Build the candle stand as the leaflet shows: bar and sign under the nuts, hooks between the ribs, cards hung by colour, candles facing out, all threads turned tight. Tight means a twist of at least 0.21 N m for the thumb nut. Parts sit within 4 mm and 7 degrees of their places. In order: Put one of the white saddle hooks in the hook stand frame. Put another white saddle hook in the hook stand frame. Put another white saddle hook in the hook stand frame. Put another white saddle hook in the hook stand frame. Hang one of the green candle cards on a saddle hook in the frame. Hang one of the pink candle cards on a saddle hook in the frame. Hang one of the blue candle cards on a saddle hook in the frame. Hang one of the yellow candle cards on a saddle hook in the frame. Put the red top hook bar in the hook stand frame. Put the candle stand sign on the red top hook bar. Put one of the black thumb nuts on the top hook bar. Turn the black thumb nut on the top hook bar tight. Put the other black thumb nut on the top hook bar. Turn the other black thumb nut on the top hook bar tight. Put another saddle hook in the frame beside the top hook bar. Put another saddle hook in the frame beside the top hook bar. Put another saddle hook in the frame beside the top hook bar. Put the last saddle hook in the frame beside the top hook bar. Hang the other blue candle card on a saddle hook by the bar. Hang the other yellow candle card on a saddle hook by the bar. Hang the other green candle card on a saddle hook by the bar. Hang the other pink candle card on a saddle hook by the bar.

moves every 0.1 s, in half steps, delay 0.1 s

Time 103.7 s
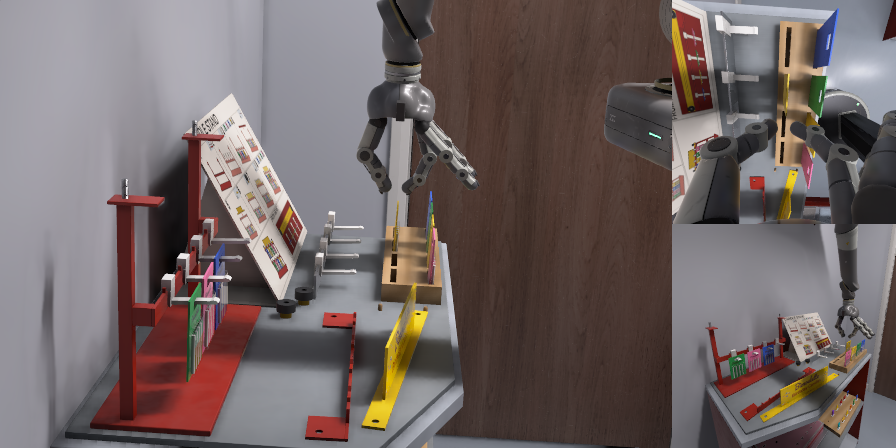C516 R531602682501600508600499493016t500479676i530625657m500519678r470625657e546463607

R503526505
R500512500
hold
hold
hold
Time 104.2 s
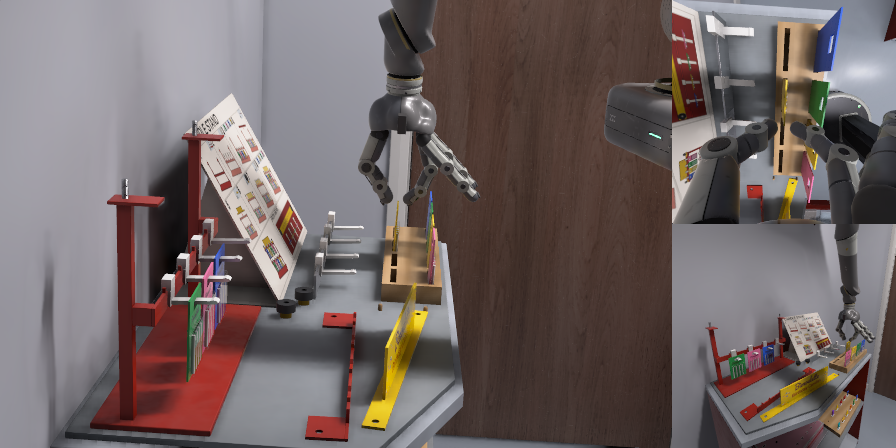C516 R531606683501600508600500493016t500479676i530625657m500519678r470625657e545467610

R500502500
R502514500
R502526500
R500532500
R500528500
R500516500
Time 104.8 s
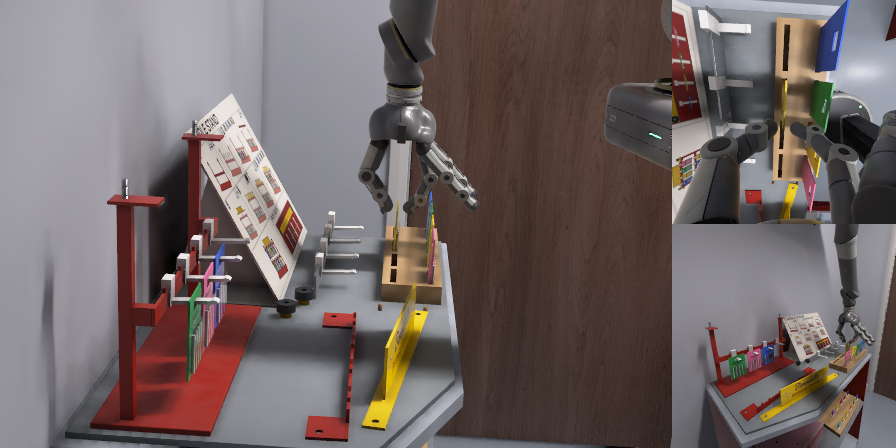C516 R531611684501600508600500493016t500479676i530625657m500519678r470625657e543469612

hold
hold
hold
Rt500505500m500495500
hold
Rt500505500m500495500
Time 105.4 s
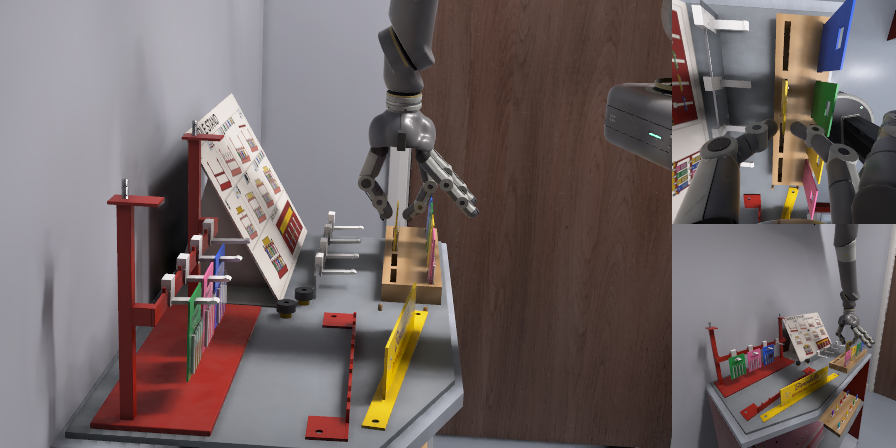C516 R531613684501600508600500493015t500480676i530625657m500518678r470625657e543471613

Rt500505500m500495500
Rt500505500m500495500
Rt500505500m500495500
Rt500505500m500495500
Rt500503499i500499500m500495498r500499501
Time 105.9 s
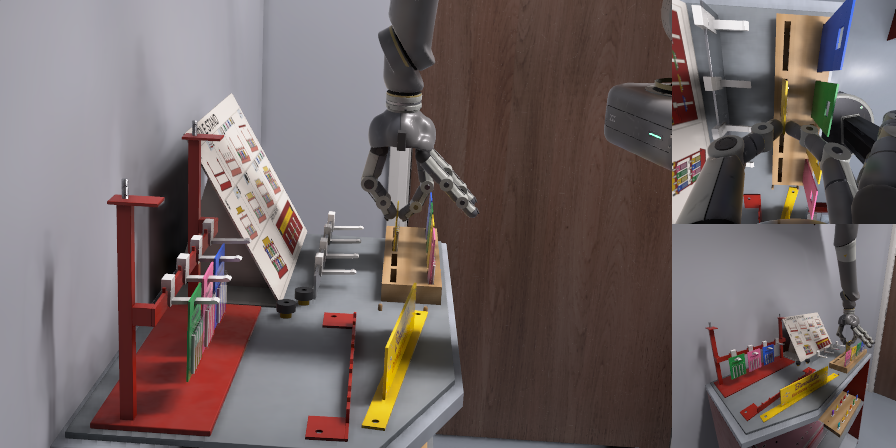C516 R531613684501600508600500493001t500487676i530625657m500511679r470625657e543471613

Rt500506497i500496503m500489495r500496504
Rt500509495i500493506m500485492r500492507
R500490500i500492506r500491507
R500472500t500510496i500492506m500485493r500492507
R500458498i500492506r500492506
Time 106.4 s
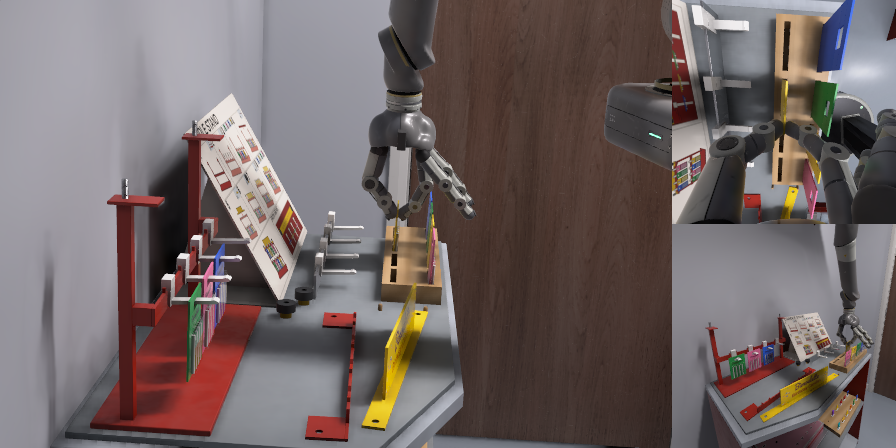C516 R531612684501600508600500493000t500488675i530619662m500509678r470618663e543470612

R500454498i500492505r500492505
R502464500i500492505r500492505
Ri500492505r500493504
R500498500500500500500i500492505r500492504
Ri500492505r500493504
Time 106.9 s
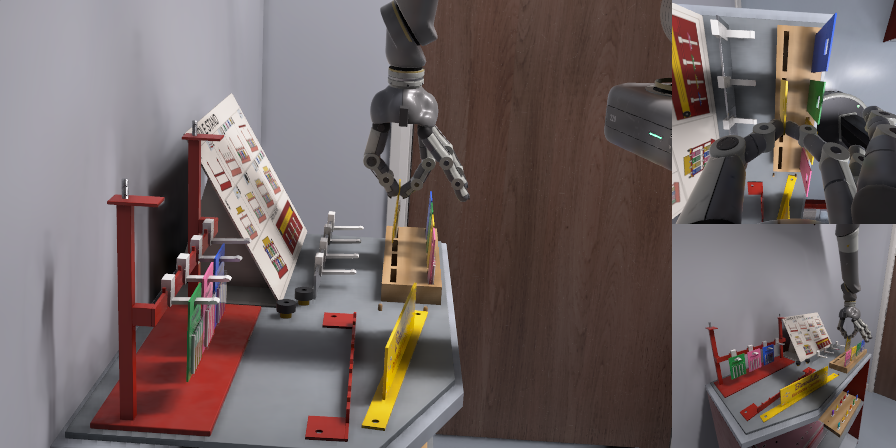C516 R532603683501600509600500493000t500489676i530607670m500509678r470606671e546465609

Ri500491504r500493503
R498490500i500494503r500494503
R496474501
R494450499i500498501r500497501
R489426493500500502500e529456474
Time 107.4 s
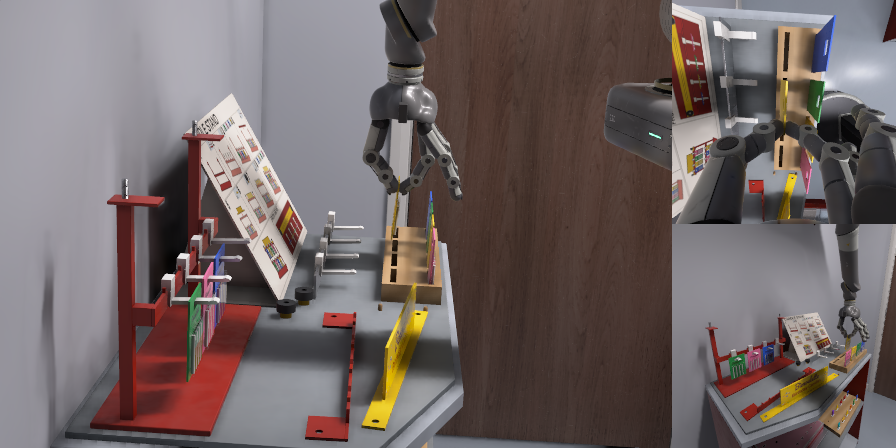C516 R531602683501600509600500493000t500489676i530596675m500509678r470597675e546463608

R483420477
R474430456501500504500
R465456435500500506500
R463482418500502508500
R461502410501502511500
